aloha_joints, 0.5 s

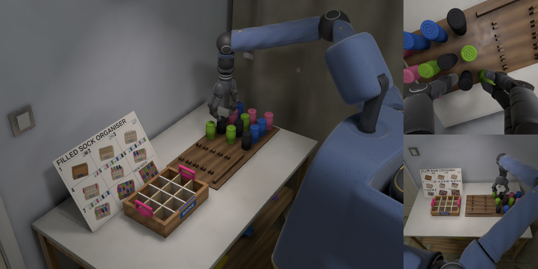R joints 110 37 -121 84 -72 19 56, 879 -334 924, -1 2 -100, 19 98 2, 55, tips 0 -39 177, 15 38 178, -15 38 178. Torso joints 646. Base. Camera -331 873 1960, 62 -55 -56, -66 -75 0
[1.917, 0.649, -2.117, 1.459, -1.265, 0.323, 0.974, 0.36, 0.000, -0.039, 0.177, 0.015, 0.038, 0.178, -0.015, 0.038, 0.178, 0.646, 0.000, 0.000, 0.000]

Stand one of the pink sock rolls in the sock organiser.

[1.891, 0.658, -2.173, 1.243, -1.268, 0.363, 0.868, 0.36, 0.000, -0.039, 0.177, 0.015, 0.038, 0.178, -0.015, 0.038, 0.178, 0.646, 0.000, 0.000, 0.000]
